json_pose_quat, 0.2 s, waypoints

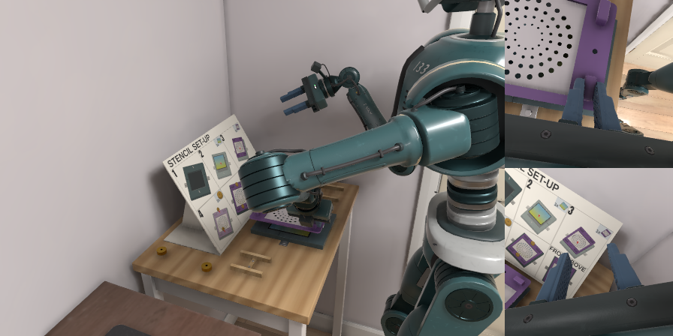R 503 -249 321, 87 27 -41, 47 -71 52, 46. L 334 -10 67, -1 -59 -81, -100 0 1, 13. Base. Camera 114 861 674, 38 -81 -44, -91 -40 -4
{"right": {"position": [0.503, -0.249, 0.321], "rotation": [0.083, 0.753, 0.372, 0.537], "gripper": 0.046}, "left": {"position": [0.334, -0.010, 0.067], "rotation": [0.223, 0.673, -0.672, 0.215], "gripper": 0.013}, "base": [0.000, 0.000, 0.000]}

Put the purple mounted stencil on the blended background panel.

{"left": {"position": [0.326, -0.008, 0.067], "rotation": [0.223, 0.673, -0.672, 0.216], "gripper": 0.000}}
